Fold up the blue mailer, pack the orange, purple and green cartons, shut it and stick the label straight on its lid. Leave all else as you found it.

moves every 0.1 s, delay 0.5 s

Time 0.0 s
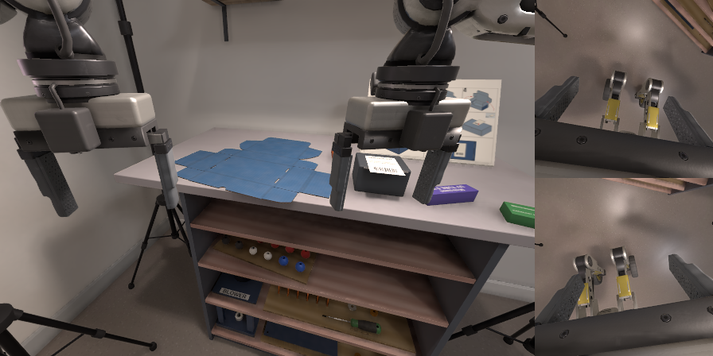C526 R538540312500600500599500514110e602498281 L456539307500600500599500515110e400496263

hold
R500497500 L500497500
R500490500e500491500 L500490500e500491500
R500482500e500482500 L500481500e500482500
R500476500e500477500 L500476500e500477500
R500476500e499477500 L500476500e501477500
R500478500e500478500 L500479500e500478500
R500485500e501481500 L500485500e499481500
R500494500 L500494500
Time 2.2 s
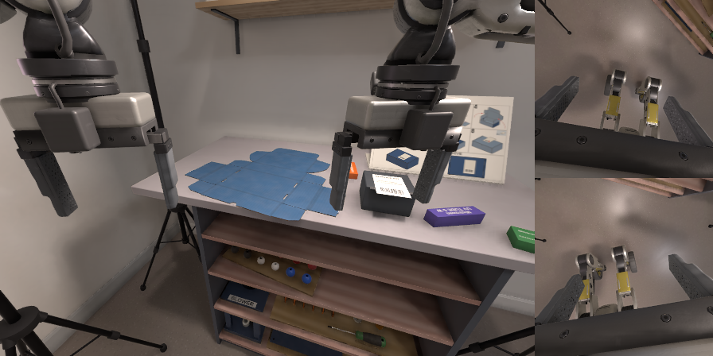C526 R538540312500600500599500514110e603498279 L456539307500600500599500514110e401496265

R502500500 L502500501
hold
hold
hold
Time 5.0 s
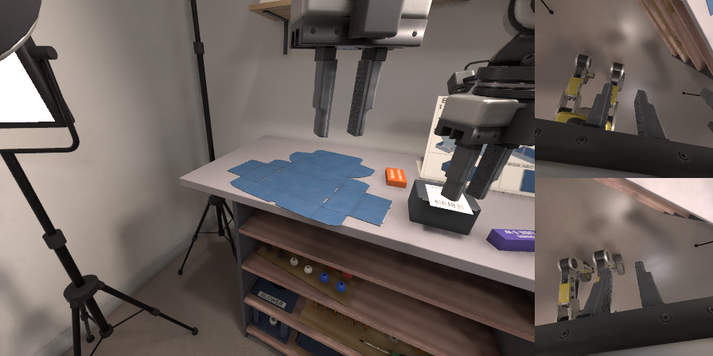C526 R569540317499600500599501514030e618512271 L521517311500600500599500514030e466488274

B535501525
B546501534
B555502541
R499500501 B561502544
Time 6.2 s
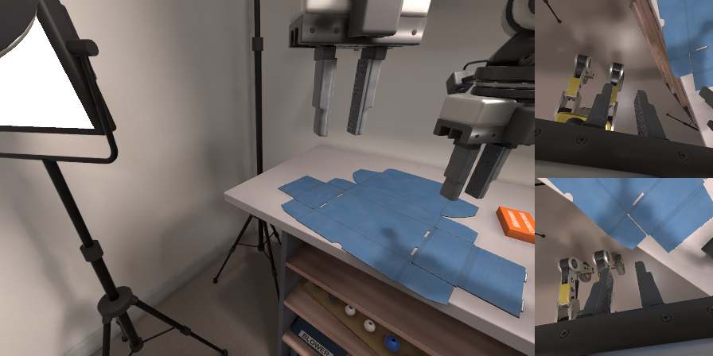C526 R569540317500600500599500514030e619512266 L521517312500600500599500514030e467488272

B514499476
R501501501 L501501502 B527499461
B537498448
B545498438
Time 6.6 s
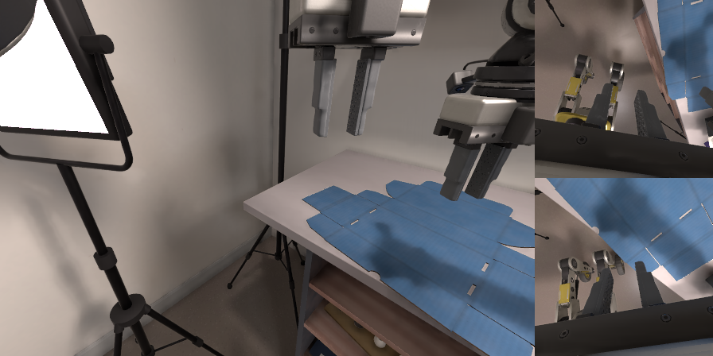C526 R569540317500600499599500514030e618512270 L521517311500600500599500514030e465488273

R501500500 L501500500 B549497431
B551497428
B550497428
B547497433
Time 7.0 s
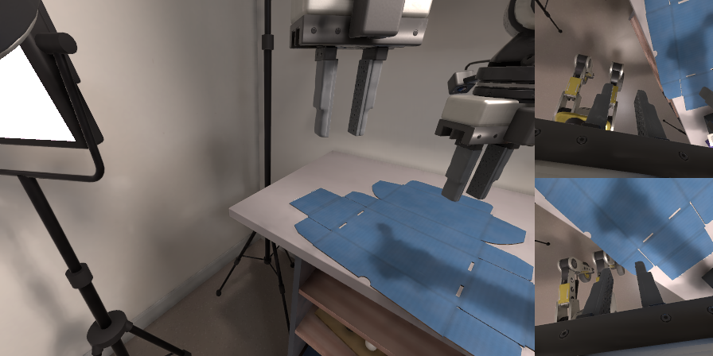C526 R569540317500600500599500514030e618512271 L521517312500600500599500514030e466488274

R500500499 B541497441
B533498453
R500500499 B523499466
B512500482
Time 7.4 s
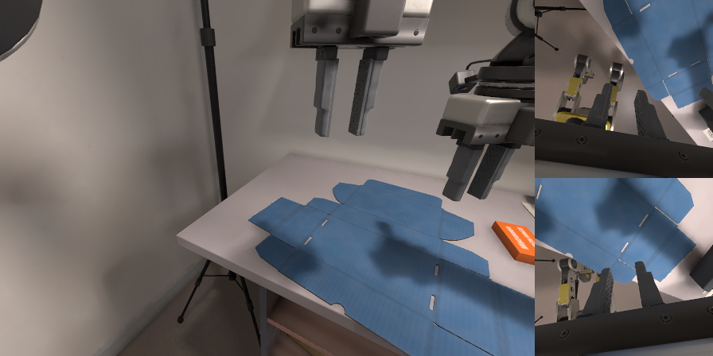C526 R570540317500600500599500514030e617512271 L521517311500600500599500514030e465488270

R499500500 L499500499 B503500491
R498499500 B499500488
B499500475
R501500500 B500500460
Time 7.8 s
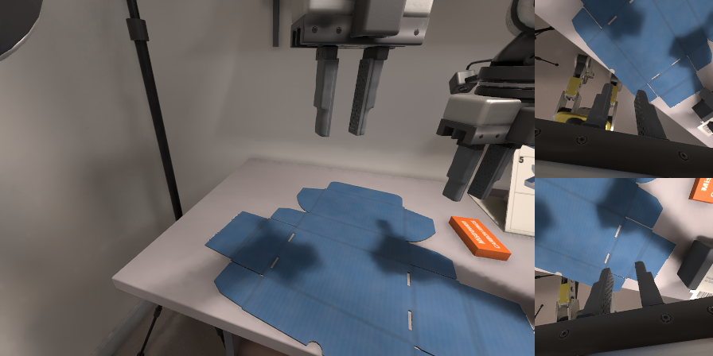C526 R570540316499600500599501514030e618512270 L521517311500600500599500514030e466488274

L501500500 B501500448
R502500499 B501500438
B501500431
L501500500 B500500426
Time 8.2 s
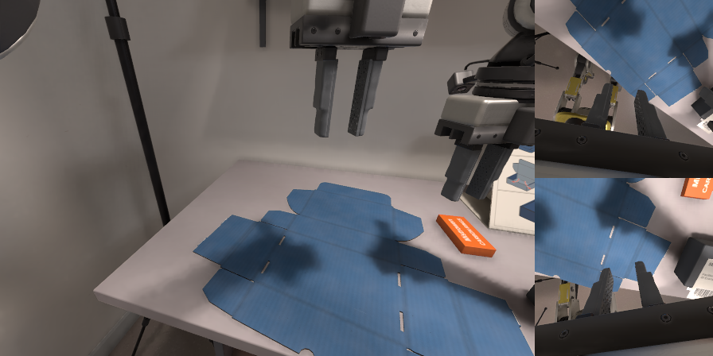C526 R569540317500600500599500514030e618512272 L521517311500600500599500514030e465488274

B500500424
B500500425
B500500429
B500500435
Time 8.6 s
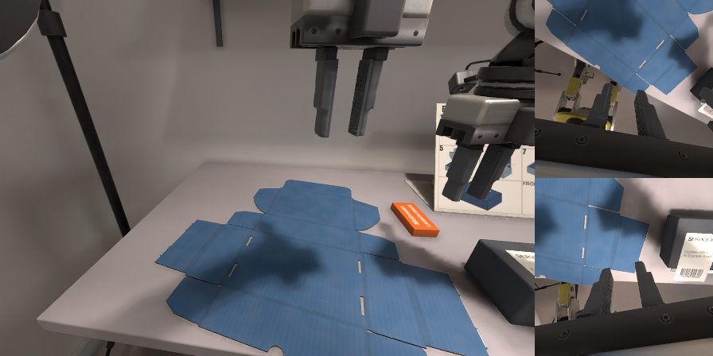C526 R570540316500600500599500514030e618512270 L521517311500600500599500514030e465488274

B500500443
B500500453
R499500500 L499500500 B500500466
B500500480
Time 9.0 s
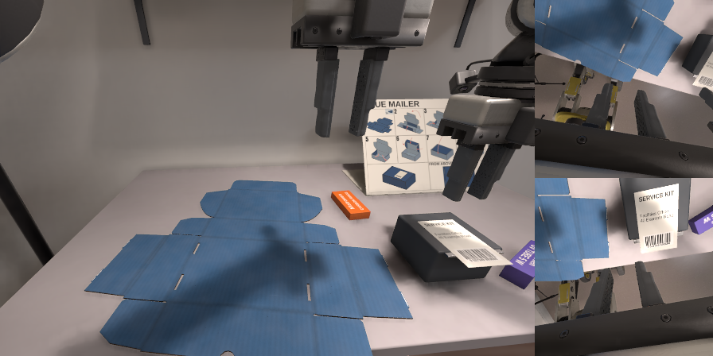C526 R570540316499600500599501514030e618512270 L521517311500600500599500514030e466488274

R499500501
R499500501
L499500500
hold
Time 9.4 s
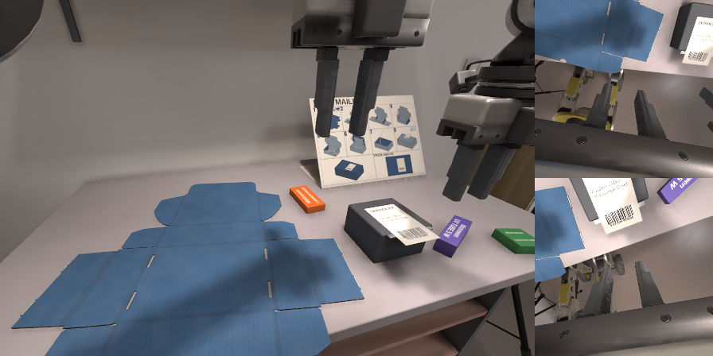C526 R570540317499600500599501514030e617512272 L521517311500600500599500514030e465488274

hold
R492506503 L480509501
R483512507500500501500 L459519501500500499500
R477516509500500501500 L446524502
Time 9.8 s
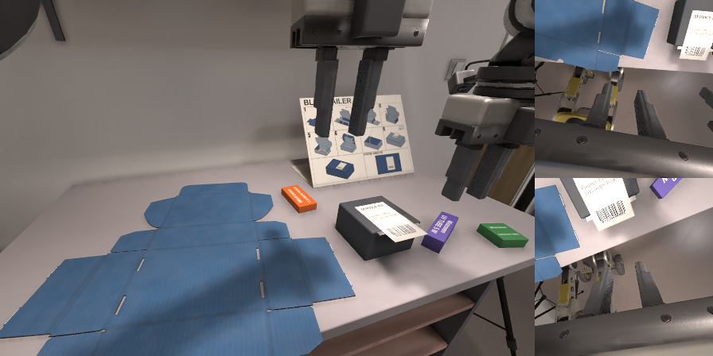C526 R569540317500600500599500514030e618512271 L521517311500600500599500514030e465488274

R477516508500500502500 L446525501500500499500
R479516508500501502500 L447525500500501499500e440506498
R478516509500501502500 L446525501e444509494
R477516509500500502500 L445525501500500499500e447513492
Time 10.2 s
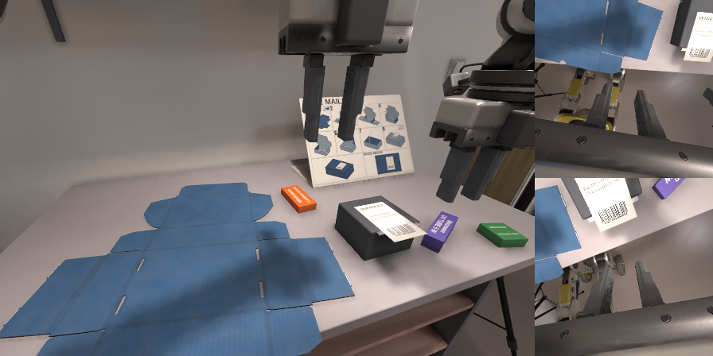C526 R567542318499600500599501514030e617512272 L515519312500600500599500514030e460488275

R478516509500500502500 L446526501e449516490
R478516509 L446525501500500499500e452518487
R478517509500500502500 L446525501e455520485
R478517509 L446525502500501499500e458521482
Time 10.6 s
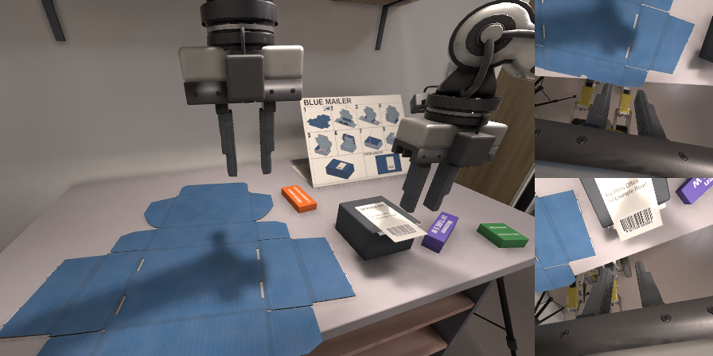C526 R558549321497600500599503513030e614511276 L493530312502600501599498514030e433489277

R478516509500501502500 L446525502
R479517508 L446525501500500499500
R482518507500500502500 L446525501
R486520505e492502509 L446525501e472523476
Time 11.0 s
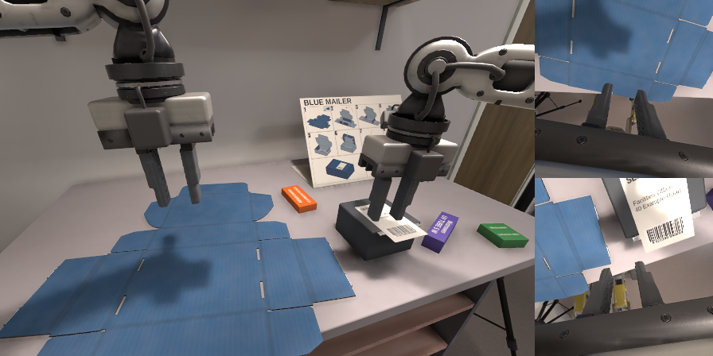C526 R547557325494600499599506513030e608510284 L467542312504600501599496514030e406498270

R491523504500500501500e494503507 L446525501500500500500e475521475
R495525502 L446525501500500499500e478521475
R498527501 L446525502500500499500e481521476
R499528500 L447525502500500499500e485520479
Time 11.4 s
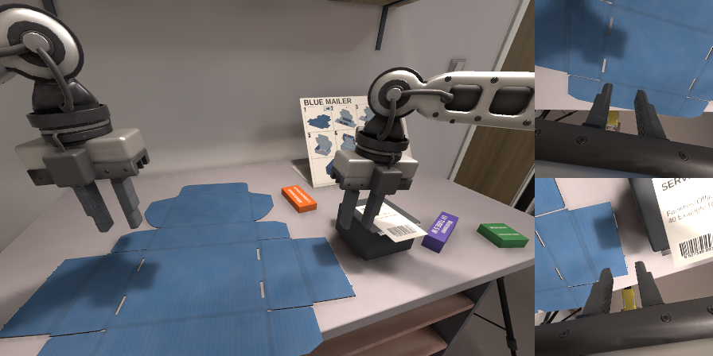C526 R538564329492600499599508513030e602511290 L443553313506600501599494513030e390509261

R500528499 L449527501e488518481
R500524500 L461534501e491517486
R501518500 L475543500500501500500e494516492
R500513500 L488541500
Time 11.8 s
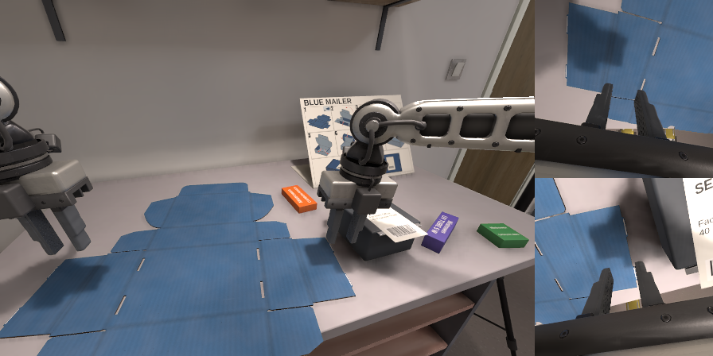C526 R535575330492600499599509513030e601513292 L420564313508600501599492513030e380518250

R500509500 L496531500
R500505500 L500517500
hold
hold
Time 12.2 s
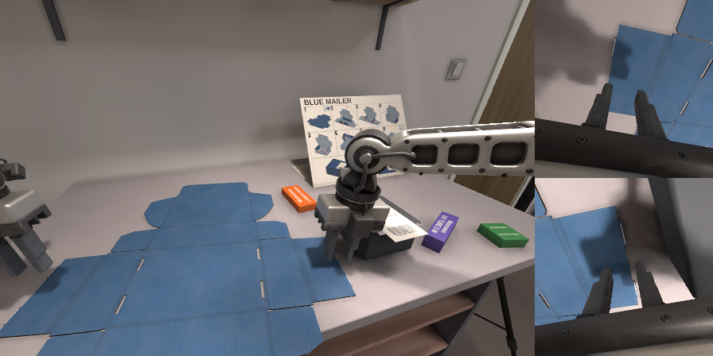C526 R535584330491600499599509513030e601516294 L404576313509600501599491513030e377524245

R494503499 L507502501
R487502498 L512501502
R483502498 L508501501
R484500498 L498500500
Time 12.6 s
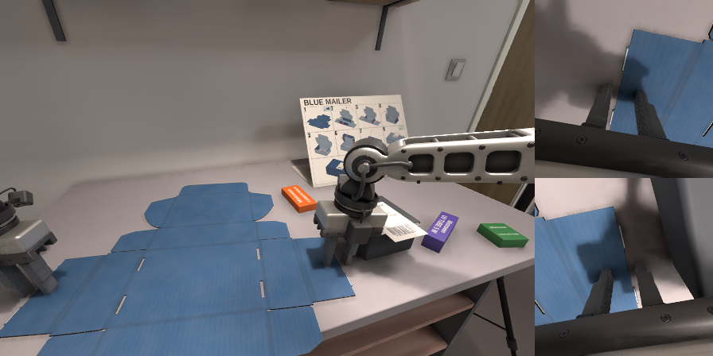C526 R535587330491600499599509513030e600518295 L402587313508600501599492512030e376528244

R481493497 L492492499
R479483497 L492482499500500498500
R478475497500500504500 L499474500501500496500
R477473497499500506500 L507473501501500495500
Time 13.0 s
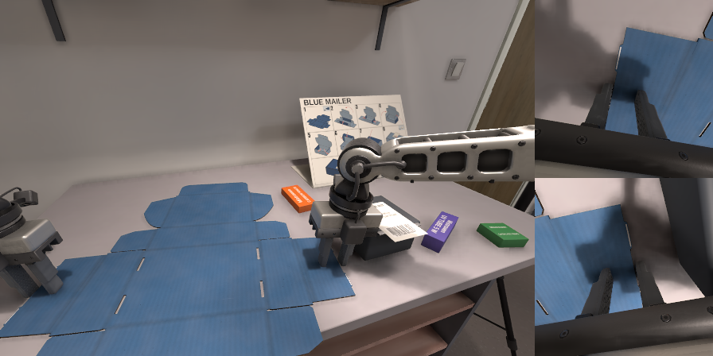C526 R532587330493600499599507512032e598517296 L404587314507600501599493512031e376527245

R477476497499499508500e495491500 L514476502501500493500
R480482498499499509500 L515483502501501492500
R495501499499500509500 L503500500501501492500
R511520501499500508500 L489519499500500493500
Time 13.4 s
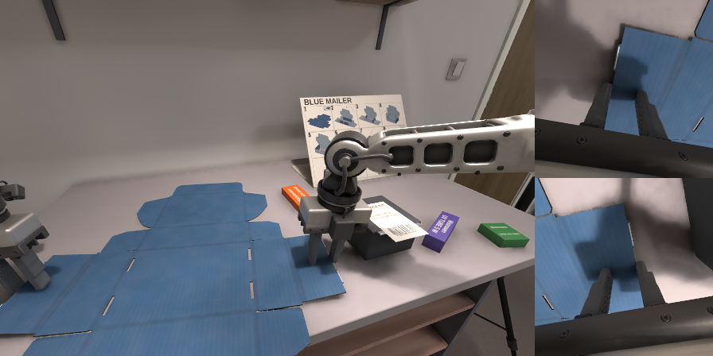C526 R526581329492600499599508512032e594514298 L400581313508600501599492513032e375527243

R515533502499500507500 L484531498500500493500
R511534501499499506500 L488533498501500494500
R503522500 L497522499
R496507499 L505507501
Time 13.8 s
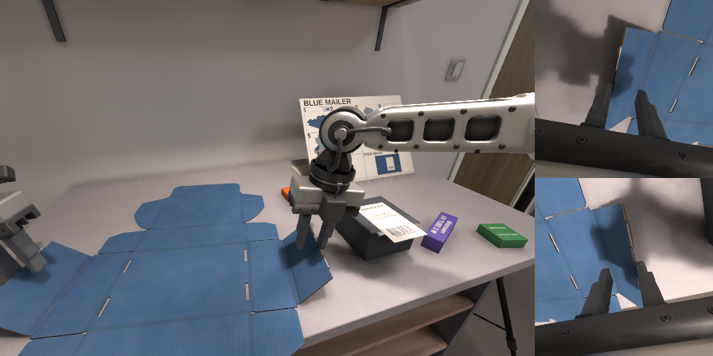C526 R520573328485599498598515512032e593512298 L403574314515599502598484512031e376526243

R493497499 L507496502500500499500
R493491499 L506490501
R493482499500500502500 L507482501500500498500e501493500
R492477499500500504500e499490497 L508477501500501497500e502491502
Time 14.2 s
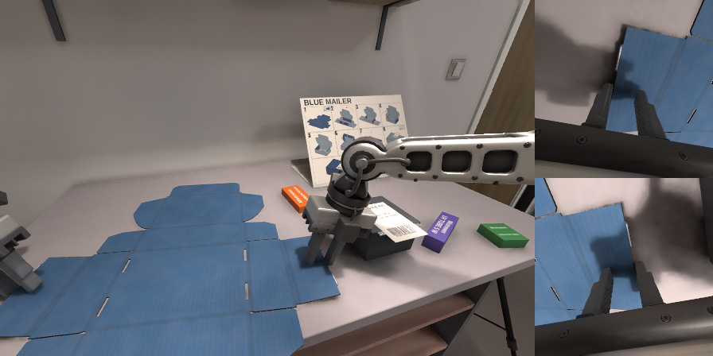C526 R526586329477597497596523512030e601520295 L397586312523597503596477512030e374530239

R490473499500500505500 L510473502500501496500
R487471500499500505500 L511471501501500495500
R482472505499498506500 L510472501501498493500
R478475510499497508500 L506475501501497492500
